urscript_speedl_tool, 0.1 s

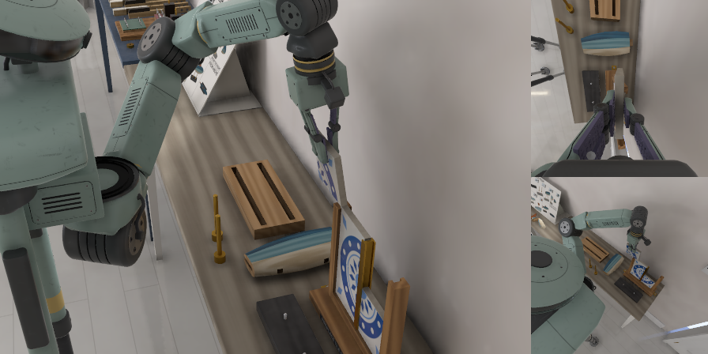R 100 572 987, 16 99 4, 94 -17 30, 11. Base. Camera 916, 0 54 84, 100 0 0

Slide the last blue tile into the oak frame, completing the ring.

speedl(in_tool([-0.284, -0.001, 0.018, 0.37, 0.03, 0.00]), a=5)
rq_move(255)
set_base([0.000, 0.000, 0.00])
